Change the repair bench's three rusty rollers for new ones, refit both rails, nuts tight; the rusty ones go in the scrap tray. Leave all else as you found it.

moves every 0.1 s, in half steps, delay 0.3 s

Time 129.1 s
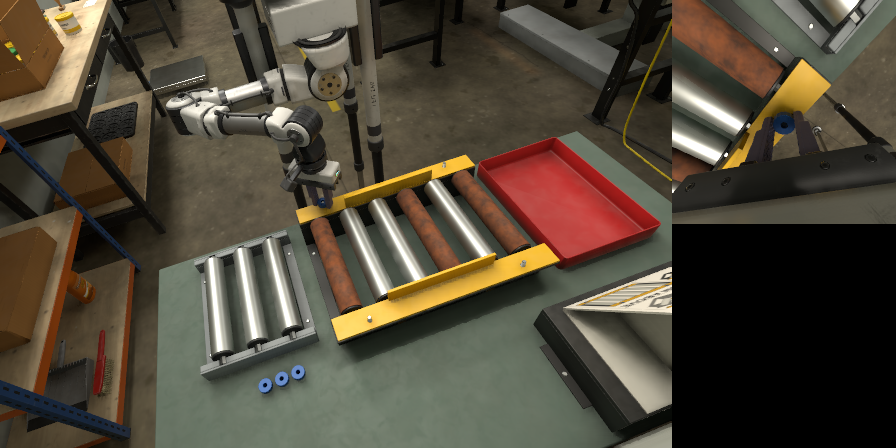C550 R466666406500600500403500526027e388619450

R501498501501426499500
R501498501499498499500
R501500501500568500500e499492501
R500500500500608500500
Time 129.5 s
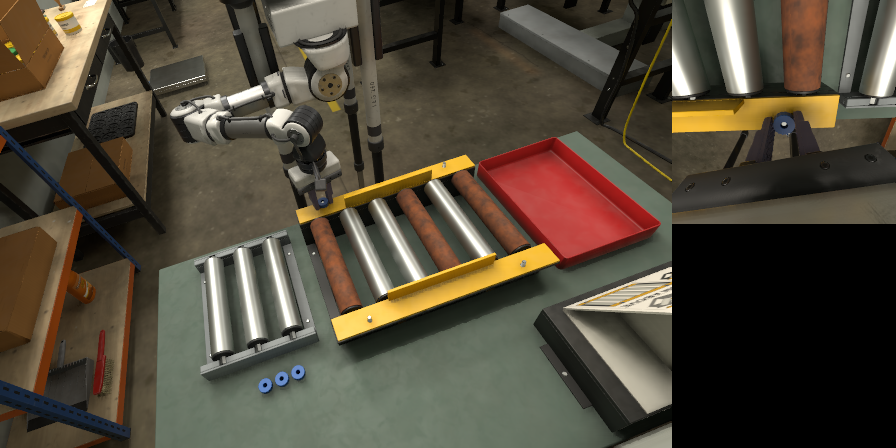C550 R466666406500600500416500446027e389624449

R500500500501620499500e500478503
R500500500501624499500
R500500500500626500500e497476503
R500498500501626501500
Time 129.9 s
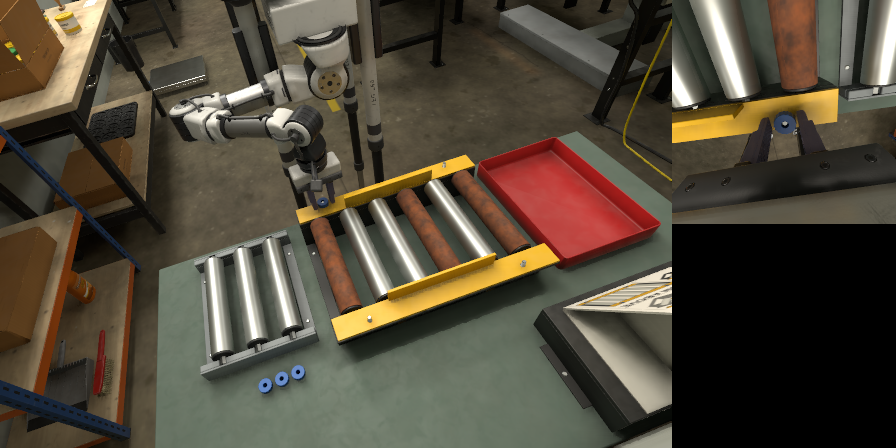C550 R467666406500600500404500473035e389623449

R500500500501626501500e499472501
R500500500500626500500
R500500500500626500500e502472504
R500500500500624500500
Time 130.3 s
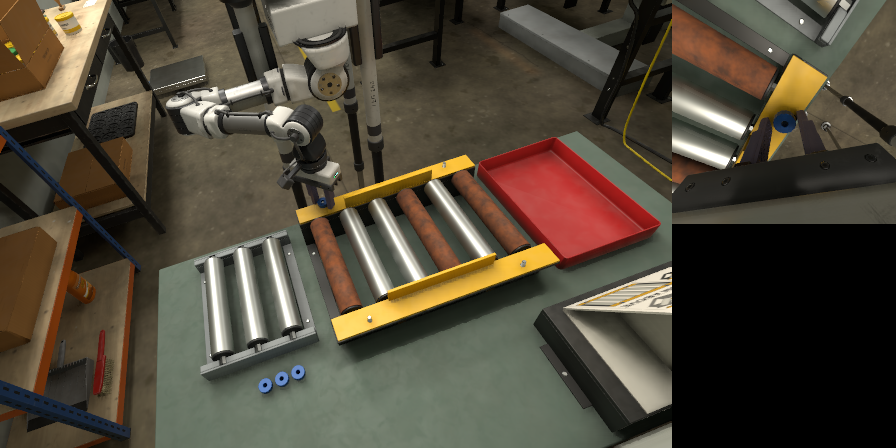C550 R467666406500600500419500558035e388618450

R499500501503624500500
R500500500501626499500e502474504
R499500499500626500500
R500500500501624501500e503466503
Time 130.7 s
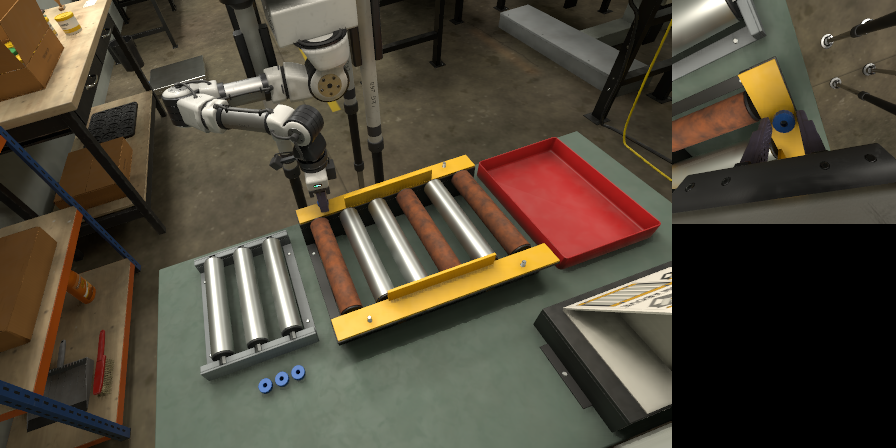C550 R467666406499600499495501600035e388612451

R500500500501624501500
R500500500500626500500
R499500501500626500500e503470508
R500500503501626499500
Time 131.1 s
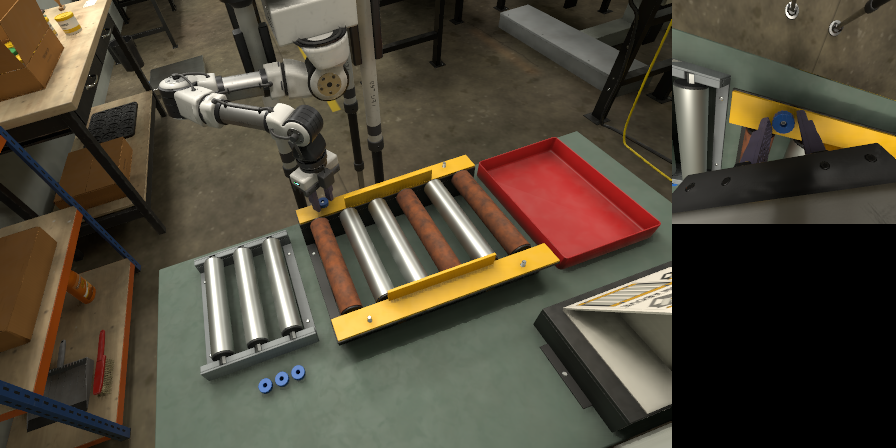C550 R467666406499600500582500557035e389605451

R500500500500624500500
R501500499500624500500e507464504
R500500500501624501500
R500500500503626500500
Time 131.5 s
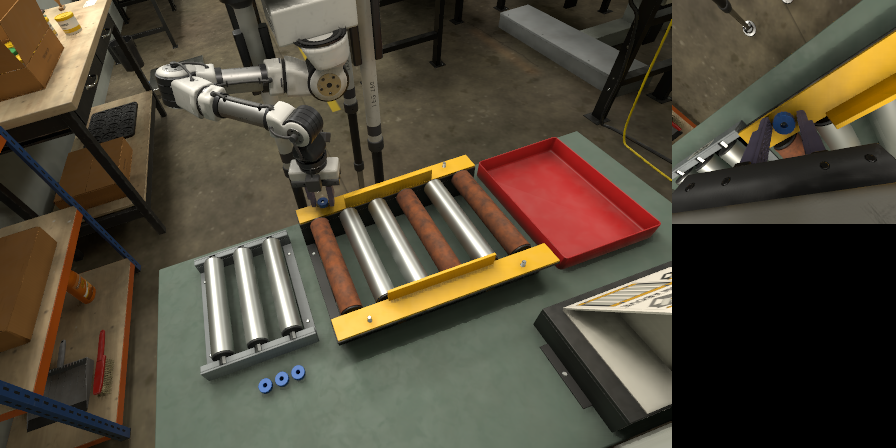C550 R466666406500600500598500482035e389600453

R500500500500622500487e509464508
R500498500500604500500
R500500500500580500500
R500500500500546500500
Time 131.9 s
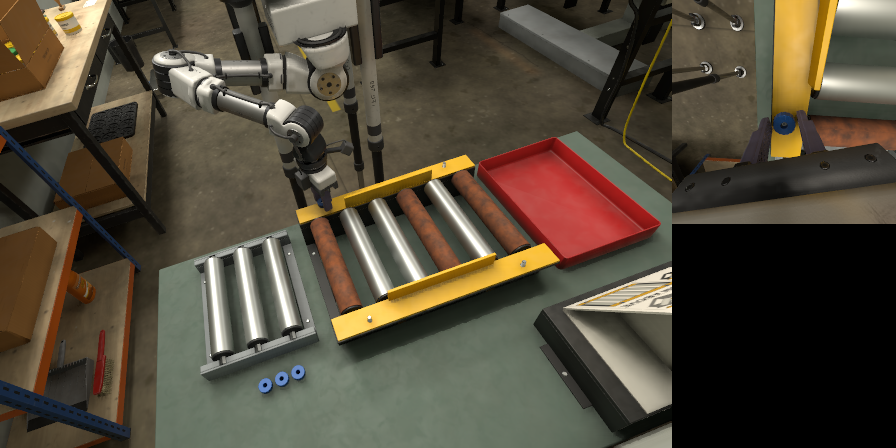C550 R467666406500600501547501412035e391594453

hold
R499500501500502500500
R499500501500500500495
hold
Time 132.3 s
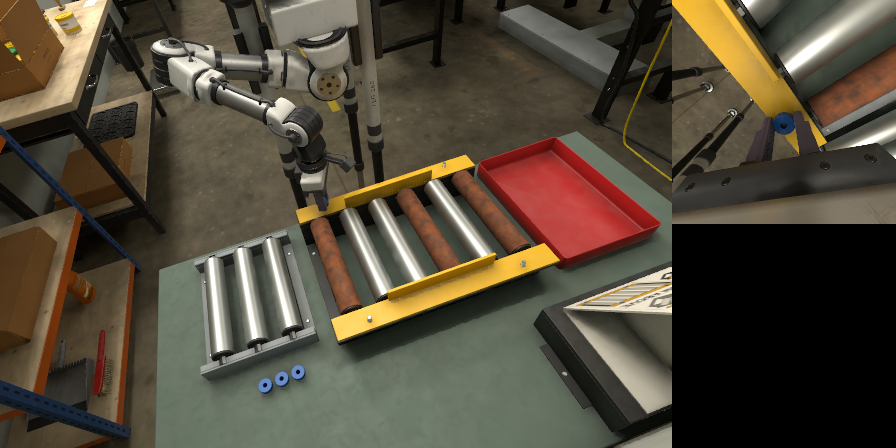C550 R467666406500600500491500400027e392588454

hold
R499500501500454500500e499508499
R499500501500410500500
R499500501500384500500
R499500501500378500500e489538495
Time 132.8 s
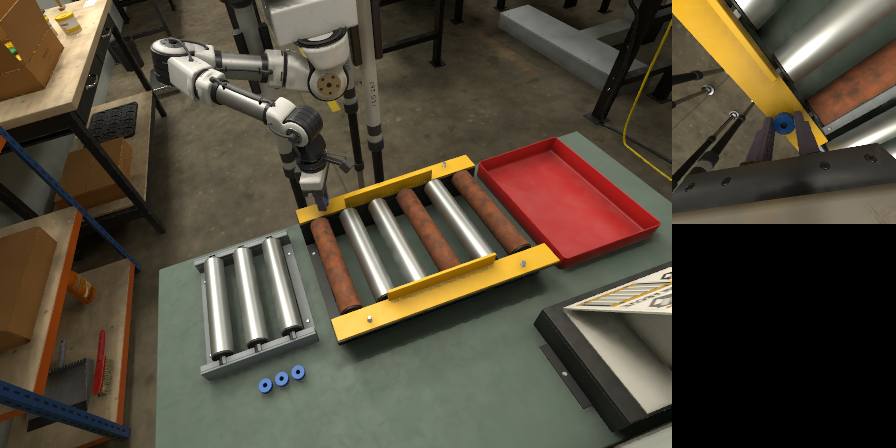C550 R467666406500600500489500401026e392588454

R500500500499376499500
R499500499499374499500e493534496
R499500499499374499500
R500500497499374499500e497530494
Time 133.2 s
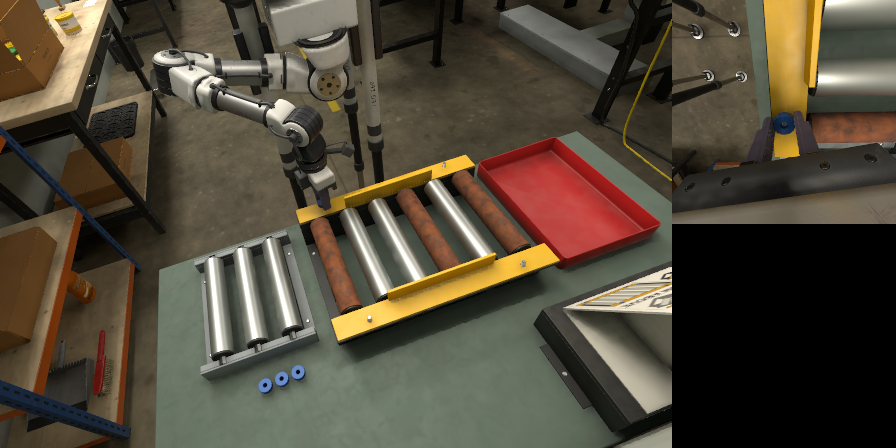C550 R467666406500600501559501419026e391595453

R501500499499376499500
R501500499499376499500
R501500499499374499500e496534496
R503500497499374499500
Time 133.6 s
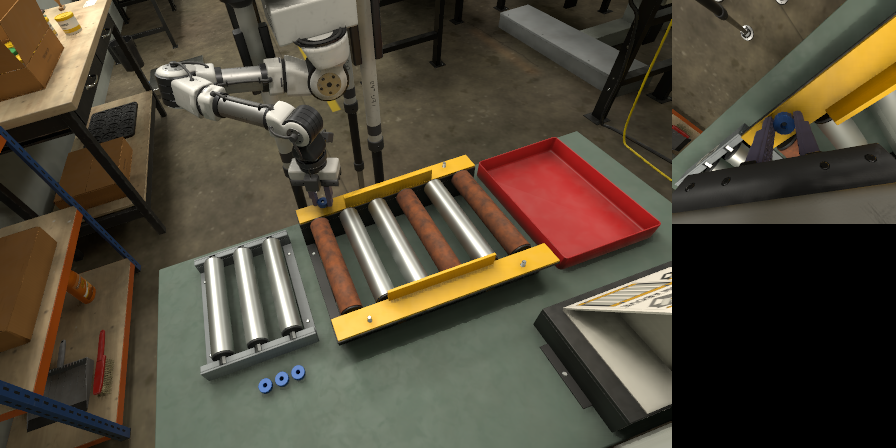C550 R466666406499600501600501496026e389601452

R503500497499374499500e498524496
R504500498500374497500
R504500498500374497500
R504500498500376497500e500526497
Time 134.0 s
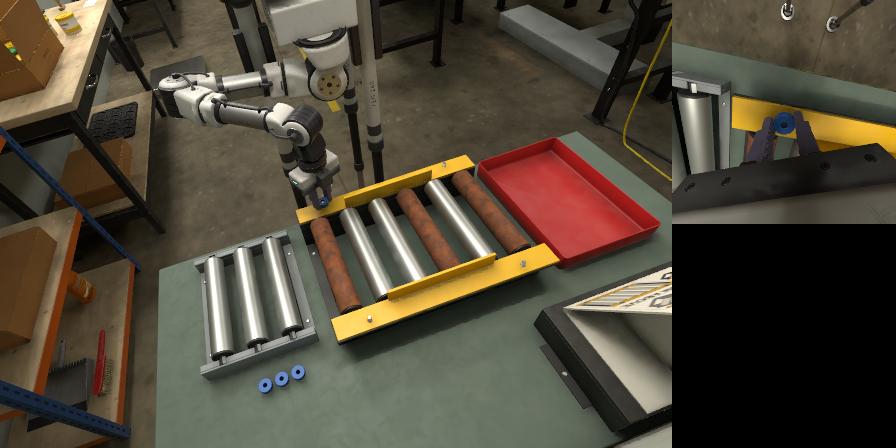C550 R466666406499600500557501582026e388609451

R506500500500376497500
R504500501500374497500e499526499
R504500501500374497500
R504500501500374497500e500520497
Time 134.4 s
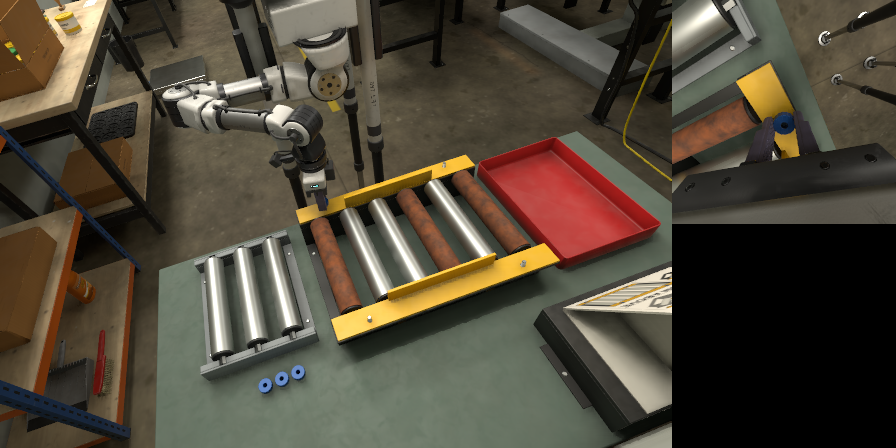C550 R466666406499600500482500598026e388614450

R504500501500374497500
R503500503500374497500
R503500503500374497500e501502501
R503500503500378497514e497476506
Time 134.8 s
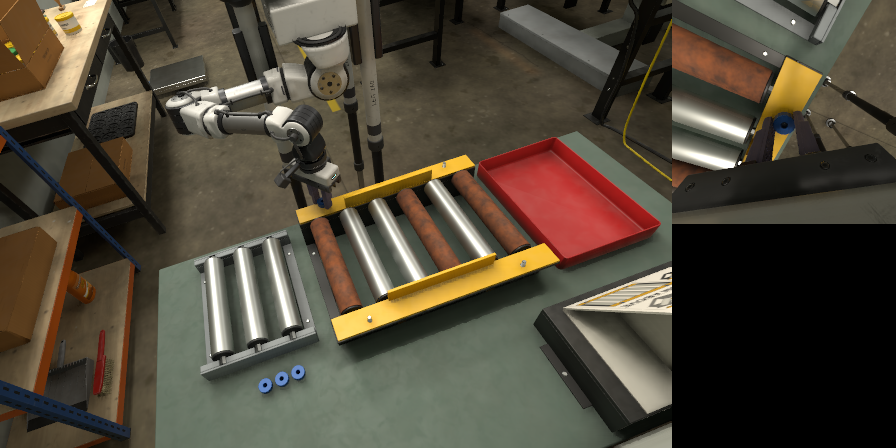C550 R466666406499600500412500547026e388618450

R503500503500396497509
R501500501501426499500
R500500503501498499500e499496501
R501500501500568500500e497484503
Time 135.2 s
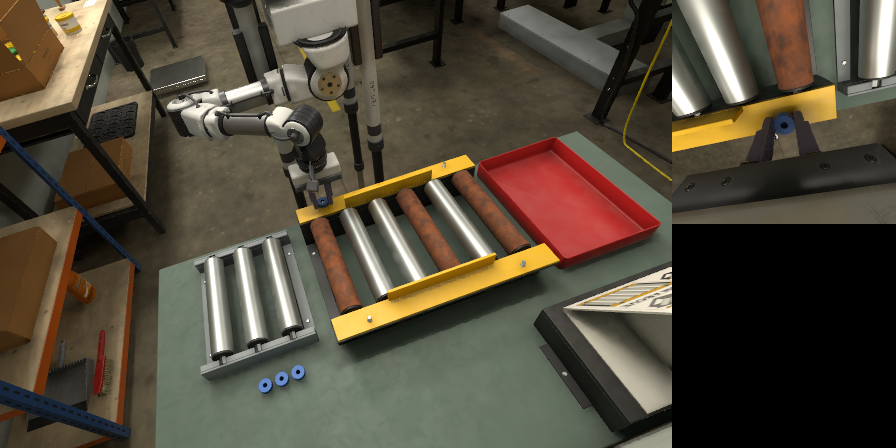C550 R467666406500600499412500452026e388619450

R501500501500610500500e497478506
R500500500500622500500
R499500499501624499500e499476507
R500500500500624500500
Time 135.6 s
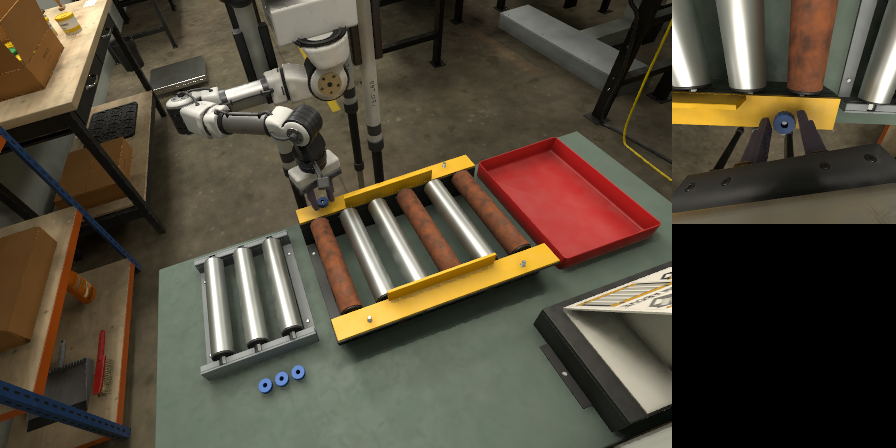C550 R467666406500600500411500454035e388618450

R500500500501626501500e500468503
R500500500501626501500
R499500499500626500500e504468504
R500500500500624500500
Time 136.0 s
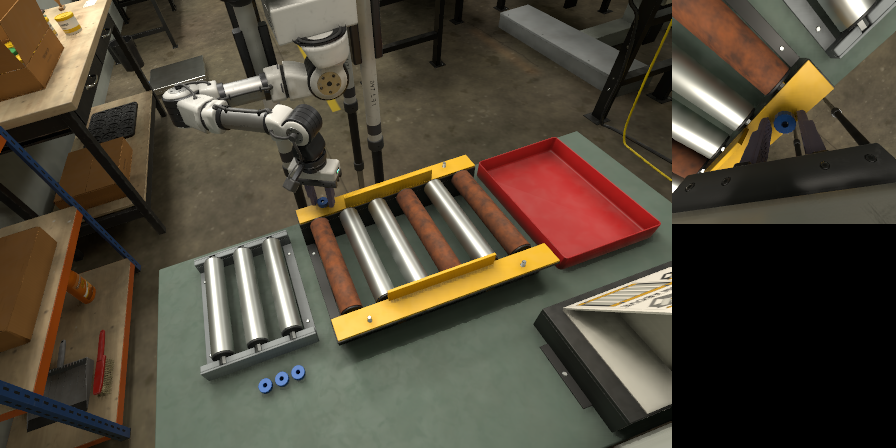C550 R467666406500600499408500539035e388613451

R500500500501624499500e503470506
R500500500501626499500
R499500501501626501500e504466504
R501500501501624501500
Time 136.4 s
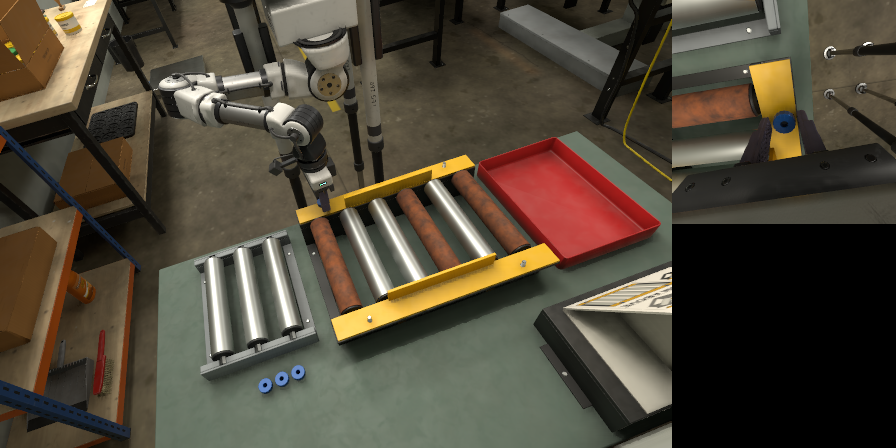C550 R467666406500600500484500599035e389605452

R500500500500624500500e509462505
R500500500500626500500
R499500501500626500500
R500500500501624499500e510462507
